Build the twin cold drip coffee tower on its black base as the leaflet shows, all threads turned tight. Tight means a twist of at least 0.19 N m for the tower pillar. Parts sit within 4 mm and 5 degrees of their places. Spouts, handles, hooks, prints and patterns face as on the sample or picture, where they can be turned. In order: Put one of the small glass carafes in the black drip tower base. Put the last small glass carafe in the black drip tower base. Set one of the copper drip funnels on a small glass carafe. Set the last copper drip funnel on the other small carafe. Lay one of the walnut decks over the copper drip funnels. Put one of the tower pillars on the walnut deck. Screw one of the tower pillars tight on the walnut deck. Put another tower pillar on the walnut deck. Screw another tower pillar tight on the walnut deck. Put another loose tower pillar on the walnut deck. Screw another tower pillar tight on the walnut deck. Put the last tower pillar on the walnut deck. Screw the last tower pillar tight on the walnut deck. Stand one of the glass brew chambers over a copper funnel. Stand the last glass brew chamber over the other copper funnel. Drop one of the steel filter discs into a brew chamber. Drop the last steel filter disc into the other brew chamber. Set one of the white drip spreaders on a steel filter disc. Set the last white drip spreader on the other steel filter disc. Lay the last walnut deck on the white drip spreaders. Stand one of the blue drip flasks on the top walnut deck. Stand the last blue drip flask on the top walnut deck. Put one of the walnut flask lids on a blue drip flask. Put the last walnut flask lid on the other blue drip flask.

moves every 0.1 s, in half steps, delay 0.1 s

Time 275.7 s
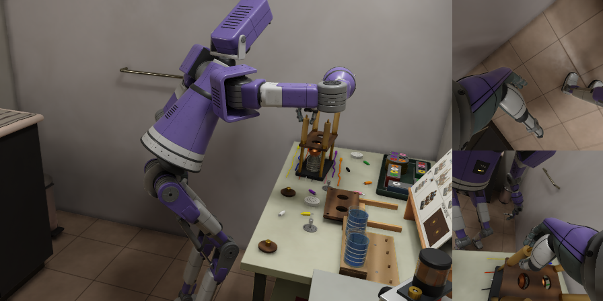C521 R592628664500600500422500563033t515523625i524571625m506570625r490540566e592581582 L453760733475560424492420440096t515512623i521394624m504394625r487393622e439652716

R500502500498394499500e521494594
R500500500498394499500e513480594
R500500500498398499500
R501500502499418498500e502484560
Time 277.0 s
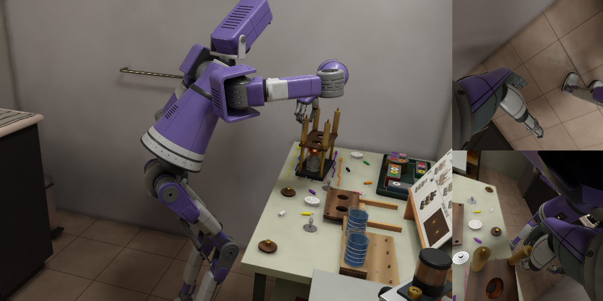C521 R592628664500600500415500448033t515523625i524571625m506570625r490540566e597577610 L453760733475560424492420440096t515512623i521394624m504394625r487393622e439653716

Rt500505500i500496500m500495500
Rt500505500i500496500m500495500
Rt500505500i500496500m500495500
Rt500500499i500495500m500500499
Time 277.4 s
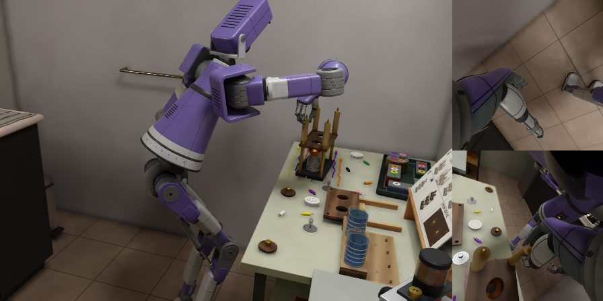C521 R592628664500600500415500448022t515529625i524566625m506565626r490540566e597576610 L453760733475560424492420440096t515512623i521394624m504394625r487393622e440652716

Rt500504499i500498500m500497499
R502500499t501511497i499496499m500494498r500500498
Rt501513497i499495498m500493498r500500497
Rr500500497
R500500500500514500500t501512497i499494498m499493497r500500497e498484494
R500500500500534500500r500500497
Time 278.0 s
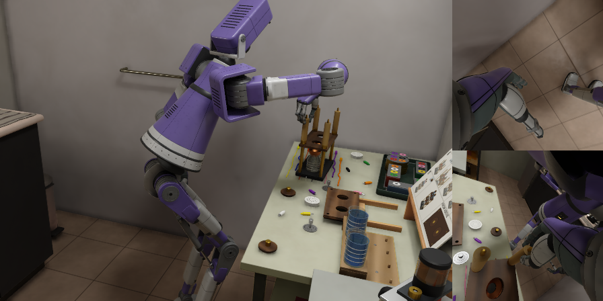C521 R592628664500600500415500448018t515531624i524564625m507564626r490540563e597576610 L453760733475560424492420440096t515512623i521394624m504394625r487393622e440652716

R502500499500562500500r500500497
R502500499500586500500
R500500500500602500500r500501497
R500500500502608499500t501513496i499493498m500492497e484500409 Le498500501
